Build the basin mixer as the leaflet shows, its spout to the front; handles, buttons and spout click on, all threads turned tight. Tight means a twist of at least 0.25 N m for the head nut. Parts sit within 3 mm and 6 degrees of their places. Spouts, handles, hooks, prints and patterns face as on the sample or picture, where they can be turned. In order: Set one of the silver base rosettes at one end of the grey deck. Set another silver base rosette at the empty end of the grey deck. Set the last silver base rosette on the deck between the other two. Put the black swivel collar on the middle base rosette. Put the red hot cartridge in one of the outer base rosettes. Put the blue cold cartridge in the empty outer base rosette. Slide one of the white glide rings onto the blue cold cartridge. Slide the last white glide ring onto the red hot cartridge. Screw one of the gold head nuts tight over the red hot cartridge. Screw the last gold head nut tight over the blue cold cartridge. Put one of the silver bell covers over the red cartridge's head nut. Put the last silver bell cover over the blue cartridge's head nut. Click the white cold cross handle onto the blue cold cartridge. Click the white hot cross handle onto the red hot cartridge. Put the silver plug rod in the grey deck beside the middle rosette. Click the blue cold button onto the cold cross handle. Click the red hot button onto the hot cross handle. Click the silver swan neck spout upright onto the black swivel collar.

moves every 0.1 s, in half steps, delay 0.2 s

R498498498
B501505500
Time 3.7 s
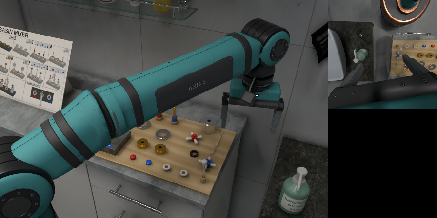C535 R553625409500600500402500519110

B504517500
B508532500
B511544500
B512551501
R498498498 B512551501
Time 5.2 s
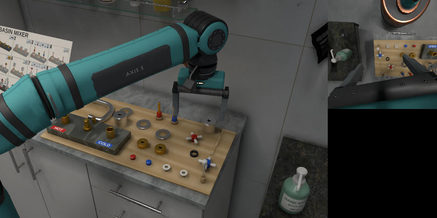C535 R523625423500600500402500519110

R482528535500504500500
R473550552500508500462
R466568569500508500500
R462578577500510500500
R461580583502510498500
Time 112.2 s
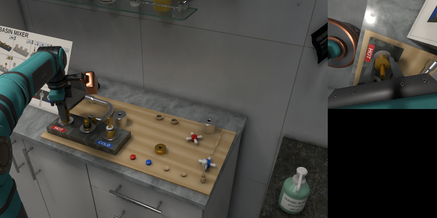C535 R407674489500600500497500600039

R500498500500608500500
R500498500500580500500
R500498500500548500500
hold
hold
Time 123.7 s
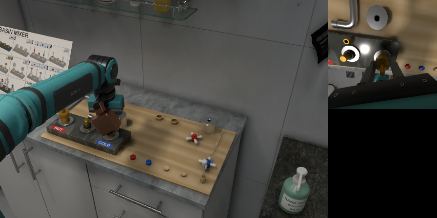C535 R452672468500600500600500492039

R500502498500500500512
hold
hold
hold
R498496498500494500500
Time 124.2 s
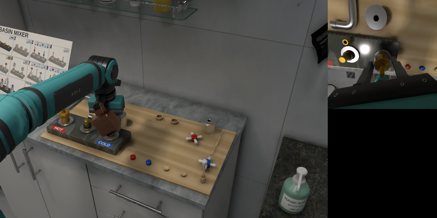C535 R452673468500600500600500492051

R498496498500456500500
R498498500500414500500
R500498500500382500500
R500498500500372500500
R500498498500370500500
R498498498500370500500
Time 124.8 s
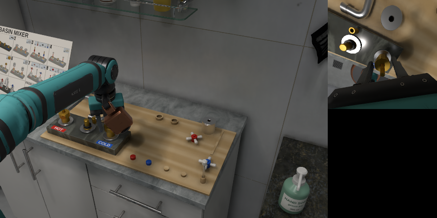C535 R452673468500600500594500533051

R498498498502370500500
R498498498502370500500
R500498498502370500500
R500498498500370498500
R500498498500370498500
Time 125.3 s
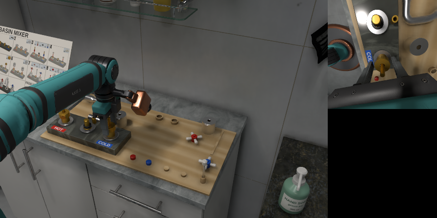C535 R452673468499600500522500597051

R498498498500370500500
R500498498502370500500
R500498500502370502500
R500498498500370500500
R498498498500370500500
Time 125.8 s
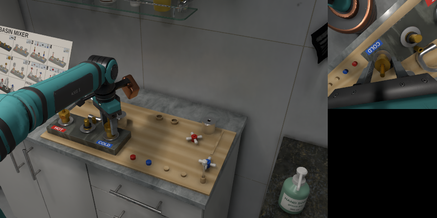C535 R452673468500600500430500571051

R498498498500370500500
R500496498500370502500
R500498500500370500500
R500498500500370500500
R498498498500370500500
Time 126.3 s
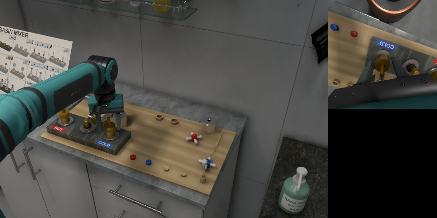C535 R452673468500600500402500478051

R500498498500370502500
R500498498500370502500
R500498500500370500500
R498498500500370500500
R498498498500370500500
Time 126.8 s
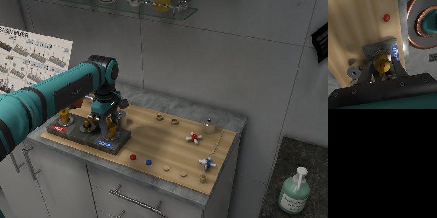C535 R452673468500600500466500406051

R500498498498370500500
R500498498500378500500
R500498500500410500500
R498498498500448500500
hold
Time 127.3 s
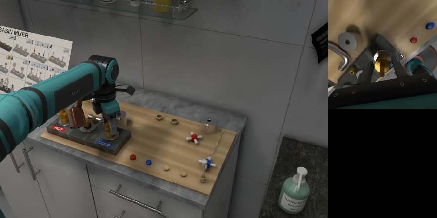C535 R452673468500600500561500420051

hold
hold
R500498500500500498460
R500498500500500498460
R500498500500500500460
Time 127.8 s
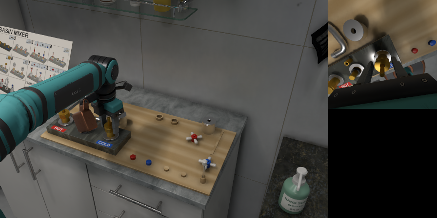C535 R452673468500600500577500436051

R500498498500500500490
R500498498500500500490
R500498498500500500490
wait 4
R500498498500546500500
R500498498500590500500
R500498498500622500500
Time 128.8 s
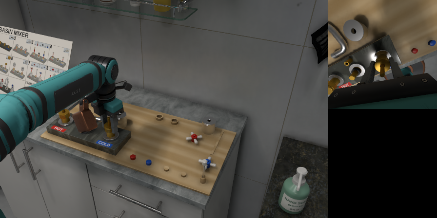C535 R452673468500600500577500437039

R500498498500630500500
R500498500500632500500
R500498500500632500500
R500498500500630500500
R500498500500630500500
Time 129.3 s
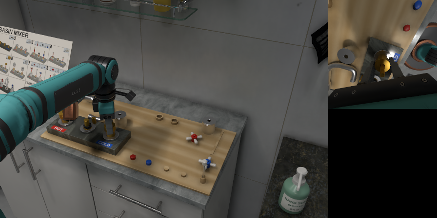C535 R452673468500600500504500400039

R500498500500630500500
R500498500500632500500
R500498500500632500500
R500498500500632500500
R500498500500632500500
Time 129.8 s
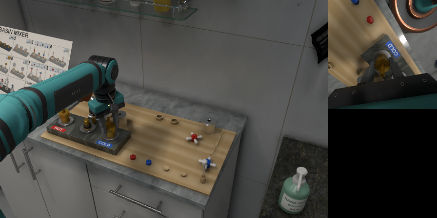C535 R452673468500600500418500443039

R500498500500630500500
R500498500500630500500
R500498500500630500500
R500498500500632500500
R500498500500632500500
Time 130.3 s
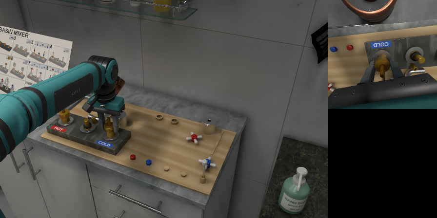C535 R452673468500600500408500540039

R502498500500632500500
R502498500500632500500
R502498500500632500500
R502498500500630500500
R502498500500630500500
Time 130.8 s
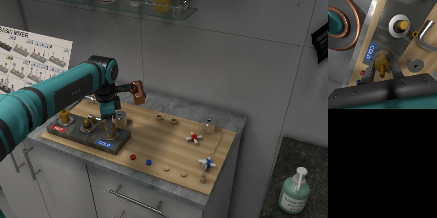C535 R452673468500600500486500599039

R502498498500630500500
R500498498500632500500
R500498498500632500500
R500498498500632500500
R500498498500624500500
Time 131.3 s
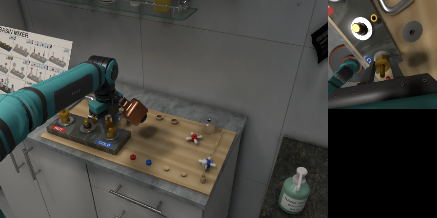C535 R452673468500600500576500565039

R500498498500586500500
hold
R500498498500512500500
hold
hold
